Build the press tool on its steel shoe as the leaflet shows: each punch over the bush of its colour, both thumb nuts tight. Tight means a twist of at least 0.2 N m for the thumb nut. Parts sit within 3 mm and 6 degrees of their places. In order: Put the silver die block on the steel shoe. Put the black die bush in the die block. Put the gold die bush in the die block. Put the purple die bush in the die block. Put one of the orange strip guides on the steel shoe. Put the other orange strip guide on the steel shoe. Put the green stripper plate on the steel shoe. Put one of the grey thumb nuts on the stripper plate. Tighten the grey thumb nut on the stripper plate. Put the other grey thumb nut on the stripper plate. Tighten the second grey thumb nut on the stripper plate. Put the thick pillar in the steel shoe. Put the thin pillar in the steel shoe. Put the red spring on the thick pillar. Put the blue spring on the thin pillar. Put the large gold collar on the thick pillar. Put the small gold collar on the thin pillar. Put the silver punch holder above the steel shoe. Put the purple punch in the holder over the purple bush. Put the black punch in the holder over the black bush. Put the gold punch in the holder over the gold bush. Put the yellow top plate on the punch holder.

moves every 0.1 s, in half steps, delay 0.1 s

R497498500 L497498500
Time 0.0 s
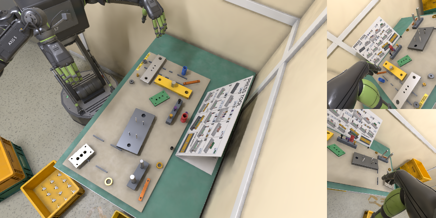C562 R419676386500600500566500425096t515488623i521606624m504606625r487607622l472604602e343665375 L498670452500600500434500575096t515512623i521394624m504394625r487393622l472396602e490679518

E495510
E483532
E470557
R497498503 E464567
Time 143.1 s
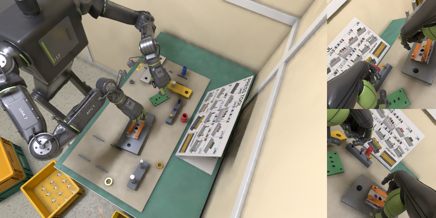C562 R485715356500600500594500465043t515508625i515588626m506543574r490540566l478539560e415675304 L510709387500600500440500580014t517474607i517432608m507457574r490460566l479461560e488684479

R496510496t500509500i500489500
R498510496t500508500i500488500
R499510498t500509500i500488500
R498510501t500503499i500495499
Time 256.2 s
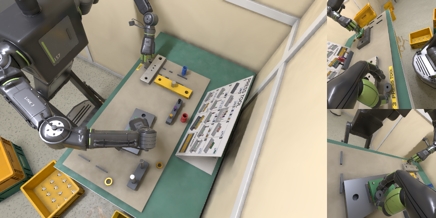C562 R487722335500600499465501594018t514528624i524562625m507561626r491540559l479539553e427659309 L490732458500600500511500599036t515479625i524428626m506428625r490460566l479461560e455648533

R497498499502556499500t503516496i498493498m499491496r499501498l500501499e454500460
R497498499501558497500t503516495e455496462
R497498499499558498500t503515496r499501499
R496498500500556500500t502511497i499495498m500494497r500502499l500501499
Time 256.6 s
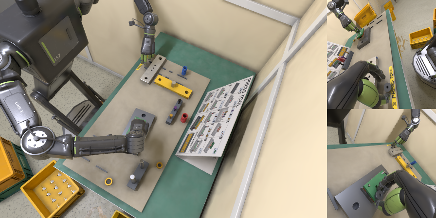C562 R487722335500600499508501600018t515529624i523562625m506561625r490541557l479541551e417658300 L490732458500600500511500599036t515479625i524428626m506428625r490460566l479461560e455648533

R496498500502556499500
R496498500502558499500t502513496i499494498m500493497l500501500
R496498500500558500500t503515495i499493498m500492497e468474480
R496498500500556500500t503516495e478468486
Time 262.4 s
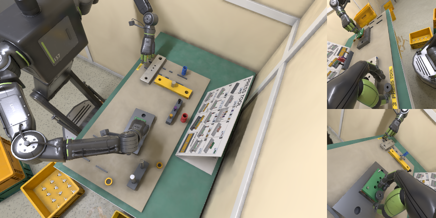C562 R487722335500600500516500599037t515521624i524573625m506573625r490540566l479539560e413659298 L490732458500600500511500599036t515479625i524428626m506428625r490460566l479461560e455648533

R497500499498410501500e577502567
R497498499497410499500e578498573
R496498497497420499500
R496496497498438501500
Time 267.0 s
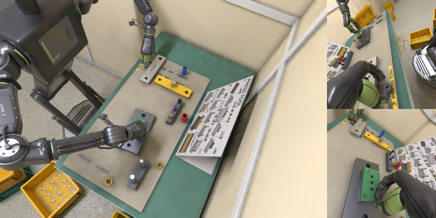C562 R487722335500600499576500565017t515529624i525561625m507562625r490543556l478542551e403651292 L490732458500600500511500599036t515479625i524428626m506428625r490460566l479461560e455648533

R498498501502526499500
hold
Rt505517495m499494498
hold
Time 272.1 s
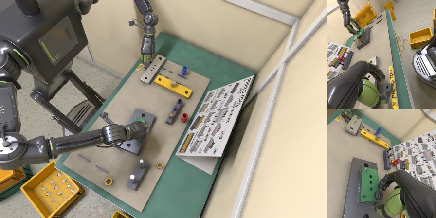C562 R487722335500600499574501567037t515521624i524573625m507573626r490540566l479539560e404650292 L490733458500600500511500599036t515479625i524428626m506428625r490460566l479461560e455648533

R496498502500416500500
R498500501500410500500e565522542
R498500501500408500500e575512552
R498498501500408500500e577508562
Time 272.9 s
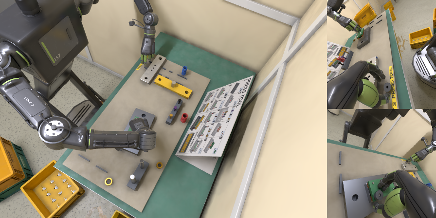C562 R487722336500600501454499589037t515521624i524573625m507573626r490540566l479539560e430659312 L490733458500600500511500599036t515479625i524428626m506428625r490460566l479461560e455648533

R496498497497464499500
hold
hold
R497498499498500501500
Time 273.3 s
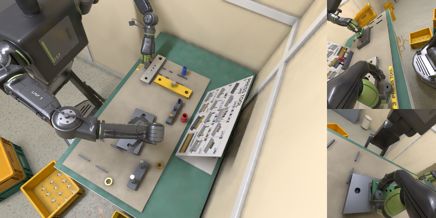C562 R487722335500600500430500572037t515521624i524573625m507573626r490540566l479539560e435658319 L490732458500600500511500599036t515479625i524428626m506428625r490460566l479461560e455648533

hold
Rt500502500i500497500m500497500
Rt500505500i500495500m500494500
R496500497i500495500
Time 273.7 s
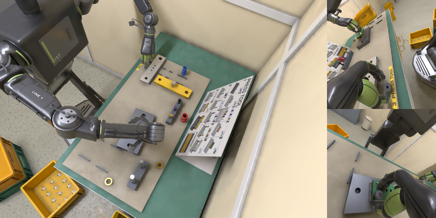C562 R487722335500600500430500572036t515521624i524572625m507572626r490540566l479539560e436658320 L490732458500600500511500599036t515479625i524428626m506428625r490460566l479461560e455648533

Rt500504500i500495500m500494500
Rt500504500i500495500m500494500
Ri500495500m500494500
Rt500504500i500494500m500494500
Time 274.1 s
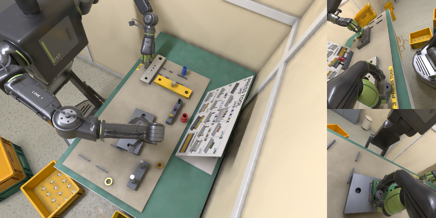C562 R487722335500600500430500572023t515527624i524566626m507565626r490540566l478539560e436658320 L490732458500600500511500599036t515479625i524428626m506428625r490460566l478461560e455648533

Rt500504500i500494500m500494500
Rt500501500i499498499m500498499
Rt501507498i499495498m499495498r500501499l500501499
Rt501514496i498492498m499492497r500500497l501500497
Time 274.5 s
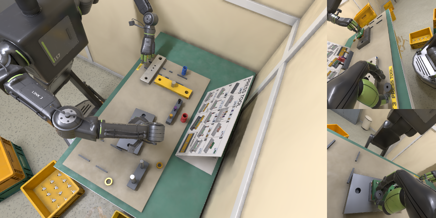C562 R487722335500600500430500572015t515530624i524561626m507559626r490540566l479539560e436658320 L490732458500600500511500599036t515479625i524428626m506428625r490460566l479461560e455648533

Rt502517495i498490497m499490496r500500497l501500497
Rr500500497l501500497
Rr500500497l501500497
Rt502515495r500500497
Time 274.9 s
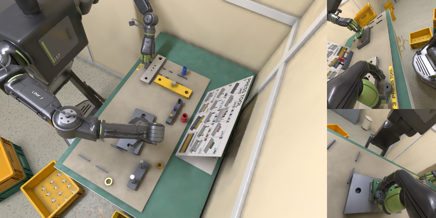C562 R487722335500600500430500572010t515533624i524559625m505557625r490540562l480539556e436658320 L490732458500600500511500599036t515479625i524428626m506428625r490460566l479461560e455648533

Rr500500497l500500498
Rr500501497l500500498
hold
hold
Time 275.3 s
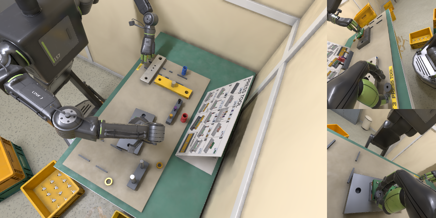C562 R487722335500600500430500572010t515533624i524559625m505557625r490541558l480539553e436658320 L490732458500600500511500599036t515479625i524428626m506428625r490460566l479461560e455648533

R496498500499512498500r500501498l500501499
R496498500499524498500
R496496500500538500500t502515495i498490497r500501499
R496496497502548499500r500502499l500501499
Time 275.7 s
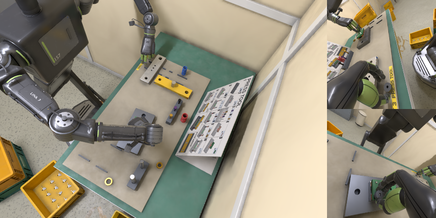C562 R487722335500600499440501580009t513533624i524559625m505555624r490542556l479540552e434659317 L490732458500600500511500599036t515479625i524428626m506428625r490460566l479461560e455648533

R496496497502552499500
R496496497500554500500t506515495i498491497m500492497e462496459
R497498499500554500500e460494460
R497496499501554497500t510515496m500491496l499501500e456496459
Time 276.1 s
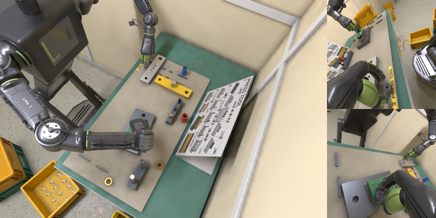C562 R487722335499600499475500597008t508534623i524558625m506557625r490544556l479541551e426659308 L490732458500600500511500599036t515479625i524428626m506428625r490460566l479461560e455648533

R496496497501556497500t512515496e454496460
R496496497500556500500
R494498496500554500500t514514496
R492496497499554498500
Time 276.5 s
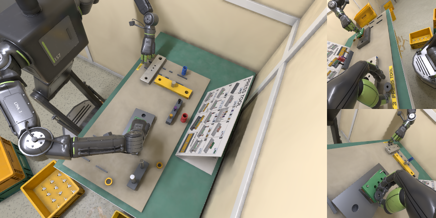C562 R488722336500600500515500599005t507536623i524558625m506554624r490544556l478542551e417658300 L490733458500600500511500599036t515479625i524428626m506428625r490460566l479461560e455648533

R489496496500554500500t509512496m500495498
R489498496500554500500e462480477
R489498496500556500500e468474480
R487496497500556500500t511511497i498490497m499493497e474470484
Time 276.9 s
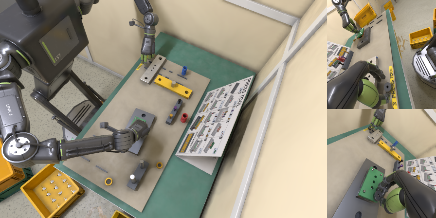C562 R488722335500600500553500585000t506541621i524558625m506552623r490544556l478542551e408656294 L490733458500600500511500599036t515479625i524428626m506428625r490460566l479461560e455648533

R487498500500554500500e480466487
R487498502500552500500t511507499i498490497
R487500502500542500500
R487500502500530500500t512503501i498490497m500493497
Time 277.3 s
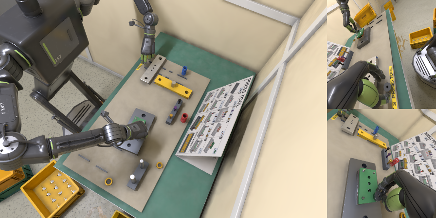C562 R488722335501600500582499558000t503549618i524557626m506553625r490544556l478542551e404648292 L490732458500600500511500599036t515479625i524428626m506428625r490460566l479461560e454649533

R487500502501516502500
R487500502501506502500
hold
R487502502
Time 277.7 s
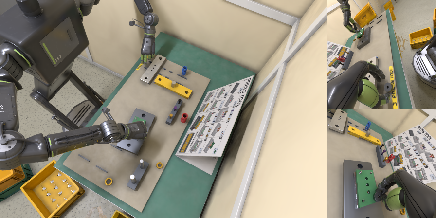C562 R488722335501600500587499549000t503550618i524556626m507553625r490544556l478542551e403645292 L490733458500600500511500599036t515479625i524428626m506428625r490460566l479461560e455649533

Rt511502500
Rt510495503i499497498m499498498r500499502l500499502
Rt507482505i500508500m499510500r500497506l500499504
Rt506474506i500515500m500516500r500498506l501497506
Rt506470506i501516500m500517501r500498507l501498506
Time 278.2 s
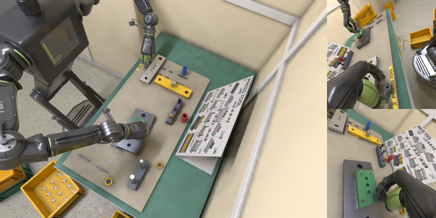C562 R488722335501600500587499549000t503548618i524560626m506559625r490541560l478541554e403645292 L490733458500600500511500599036t515479625i524428626m506428625r490460566l479461560e454649533

Rt509469506i500510500r500499505
Rt514474504i499503500l500500502
Rt510491501i499500500
Rt503503500
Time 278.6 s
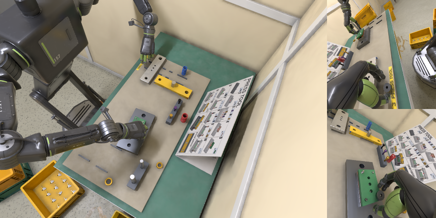C562 R486722336500600500587499549044t515514624i524573626m506573626r490540566l479539559e403646292 L490732458500600500511500599036t515479625i524428626m506428625r490460566l479461560e455649533

Rt499507500
Rt498506500
hold
hold
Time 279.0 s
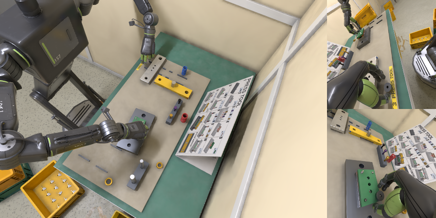C562 R487722336500600500587500549038t515520624i524573626m506573626r490540566l479539559e403646292 L490732458500600500511500599036t515479625i524428626m506428625r490460566l479461560e455649533

hold
R498496496
hold
hold
hold
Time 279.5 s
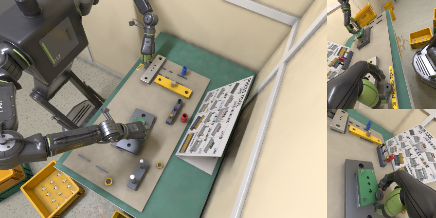C562 R487722335500600500587500549037t515521624i524573626m506573626r490540566l479539559e403646292 L490732458500600500511500599036t515479625i524428626m506428625r490460566l479461560e455649533

Rt500505500i500494500m500494500
hold
Rt500505500i500494500m500494500
Rt500504500i500494500m500494500
Rt500504500i500494500m500494500
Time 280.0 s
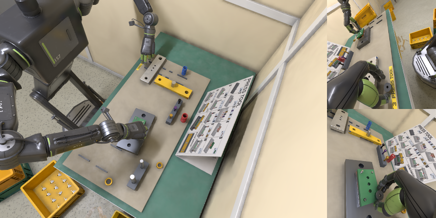C562 R487722335500600500587500549025t515526624i524566626m506566626r490540566l479539559e403645292 L490732458500600500511500599036t515479625i524428626m506428625r490460566l479461560e455649533

Rt500504500i500494500m500494500
R497498499t500501499i500498499m500498499
Rt501513497i499493498m500494497r500501499l500500499
Rt502524492i498488496m499489495r500500497l500500497
Rt503531488i497484494m499486493r500500497l501500497
Rm499486493r500500497
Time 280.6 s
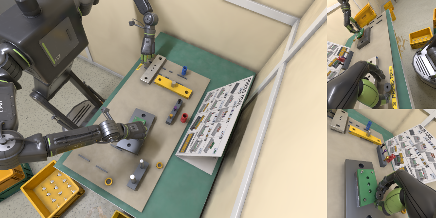C562 R487722335500600500587500549018t515529624i524562626m506562625r490540564l479539558e403646292 L490732458500600500511500599036t515479625i524428626m506428625r490460566l479461560e455649533

Rt504530488i497483494m499484493r500500497l501501498
Rr500500497l500500498
Rm500485493r500500497l500500498
Rr500501497l500500498
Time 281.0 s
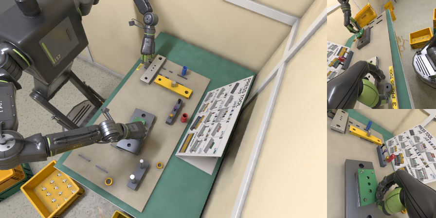C562 R487722335500600500587500549016t515530624i524561626m505561625r490540561l480539555e403646292 L490732458500600500511500599036t515479625i524428626m506428625r490460566l479461560e455649533

hold
hold
R497498499500506500500r500501498l500501499
R497498499500510500500
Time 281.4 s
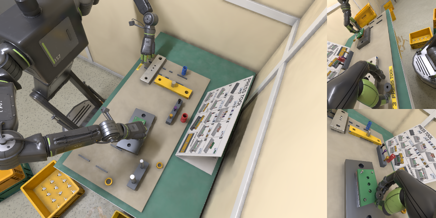C562 R487722335500600500587500548016t515530624i524561626m506561625r490541558l479539553e403646292 L490732458500600500511500599036t515479625i524428626m506428625r490460566l479461560e455649533

R497498499500516500500
R497498499500522500500r499501499l500501499
R496498497499524498500
R498498496499522498500
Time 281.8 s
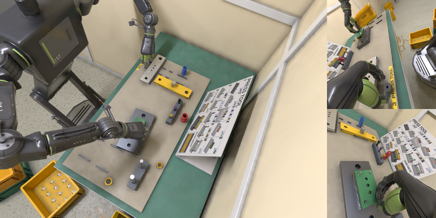C562 R487722336500600500593500536016t513530624i524560626m506561625r490542556l479541551e403644292 L490732458500600500511500599036t515479625i524428626m506428625r490460566l479461560e455649533

R498498496500518500500
R498498496500514500500t509531488r500501499l500501500
hold
hold
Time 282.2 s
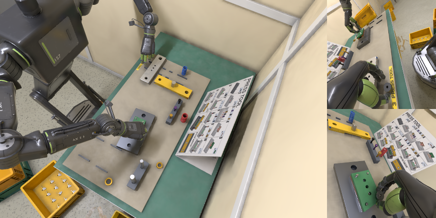C562 R487722336501600500597499526016t511530624i525560625m506562626r490543556l478542551e403645292 L490732458500600500511500599036t515479625i524428626m506428625r490460566l479461560e455649533

Rt511531487
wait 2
R498498496498504501500t512531487m499483492
R497498495498508501500
R497498495500510500500
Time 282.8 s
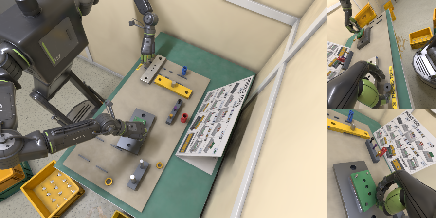C562 R487722336501600499597500524016t511530624i525560626m507562626r490543556l478542551e403645292 L490732458500600500511500599036t515479625i524428626m506428625r490460566l479461560e455649533

R497498495500512500500t513531487i496484493
R497498495500514500500
R497498495500514500500
R497496495500512500500e503496501
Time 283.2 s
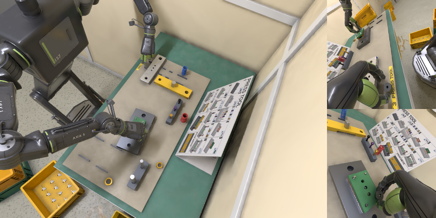C562 R487722335501600500599499516017t512530624i524561625m507562626r490543556l478542551e403646292 L490732458500600500511500599036t515479625i524428626m506428625r490460566l479461560e455649533

R498496496500508500500t514531487
R498498501500504500500i496481492m498486493
hold
Rm499489495
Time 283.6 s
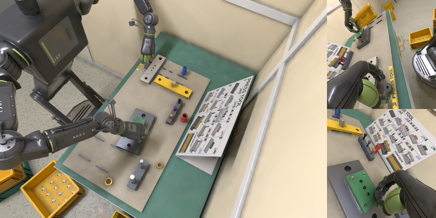C562 R487722335501600500599499512015t514530624i524562626m505558624r490543556l478542551e403645292 L490733457500600500511500599036t515479625i524428626m506428625r490460566l479461560e455649533

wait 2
Rt507516495i499490497m500495498
R497496504t500501500i500500501m500499500
Rt500498500i500502500m500502500
R497498504t501496500i499504500m500504500
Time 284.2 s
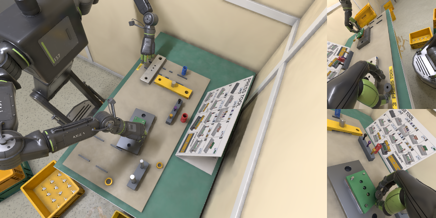C562 R487722335501600500599499512018t512528624i524563626m505559625r490543556l478542551e403645292 L490732458500600500511500599036t515479625i524428626m506428625r490460566l479461560e455649533

Rt502493500i499509499m500510500r500499502l500499501
Rt503493500i500507499m501512500r500496503l501498505
Rt501497500r500499505l500499503
Rt501500500i501500500m501503500r500499503l501499505
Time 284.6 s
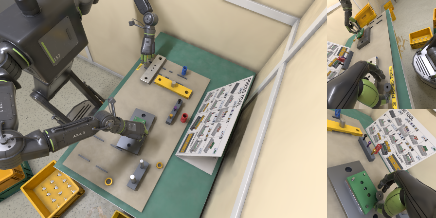C562 R487722336501600500599499511035t515521624i523571625m505570625r490540558l478540554e404645292 L490732458500600500511500599036t515479625i524428626m506428625r490460566l479461560e455649533

Rr500500506l501499504
Rt500501500m501499500
Rt500505500i500495500m501496500r500500504l500499502
hold
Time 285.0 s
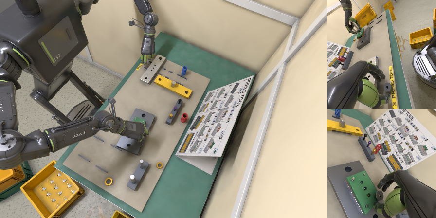C562 R487722335501600500599500511034t515522624i524571625m506571625r490540565l479539558e404645292 L490732458500600500511500599036t515479625i524428626m506428625r490460566l479461560e455649533

Rt500504500i500495500m500496500l500500501
Rt500504500i500495500m500496500
Rt500504500i500495500m500496500
Rt500499500i500495500m500496500
